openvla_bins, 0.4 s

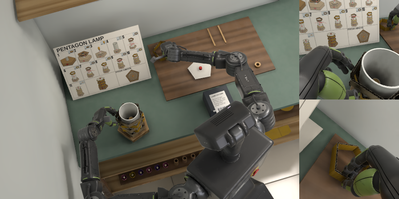R 88 -225 2040, 8 38 92, -28 -88 38, 1, tips 15 38 125, 24 54 126, 7 54 126, -10 40 66, -21 39 60. L -155 85 1765, 62 18 76, 34 82 -46, 38, tips 15 -20 124, 24 -73 126, 6 -73 125, -10 -40 66, -22 -39 60. Base. Camera 1740, -9 -46 -88

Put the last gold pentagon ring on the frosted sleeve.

128 126 121 128 128 128 0 128 130 127 128 126 127 128 125 127 128 128 125 129 128 126 128 128 128 128 128 128 101 128 128 128 128 128 128 128 128 128 128 128 128 128 128 128 128 128 128
